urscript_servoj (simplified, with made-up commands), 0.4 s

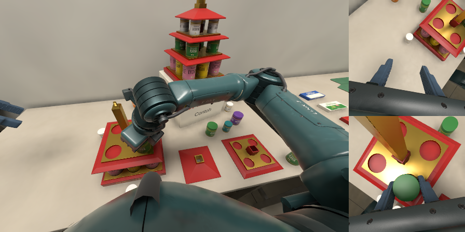R joints 88 16 -80 125 -108 88 62, 334 52 888, 28 29 -91, 71 -70 0, 47. L joints 105 86 -85 103 -64 87 -40, 415 382 973, 25 -44 -86, -87 -50 0, 60. Torso joints 265. Base. Head -10 44. Camera 110 -14 1197, 71 -12 -69, -17 -99 0
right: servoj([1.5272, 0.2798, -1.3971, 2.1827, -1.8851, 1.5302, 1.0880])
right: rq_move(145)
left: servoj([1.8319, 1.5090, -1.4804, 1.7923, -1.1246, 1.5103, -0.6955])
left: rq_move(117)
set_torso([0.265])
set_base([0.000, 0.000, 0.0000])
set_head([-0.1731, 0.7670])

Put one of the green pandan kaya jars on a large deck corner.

right: servoj([1.5278, 0.2779, -1.4028, 2.1870, -1.8957, 1.5313, 1.0927])
right: rq_move(120)
